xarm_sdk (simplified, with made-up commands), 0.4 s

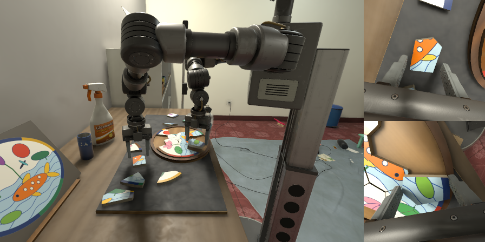R 331 101 65, 0 0 -100, -99 14 0, 85. L 527 294 56, 0 0 -100, -82 -57 0, 61. Camera 153 883 449, 29 -89 -34, -95 -32 2
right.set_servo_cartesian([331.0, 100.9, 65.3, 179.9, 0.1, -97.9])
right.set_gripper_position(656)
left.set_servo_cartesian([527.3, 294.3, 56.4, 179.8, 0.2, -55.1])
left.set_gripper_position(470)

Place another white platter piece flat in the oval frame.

right.set_servo_cartesian([327.7, 107.7, 59.1, 179.9, 0.2, -102.3])
right.set_gripper_position(588)
left.set_servo_cartesian([527.6, 293.3, 56.6, 179.9, 0.2, -55.1])
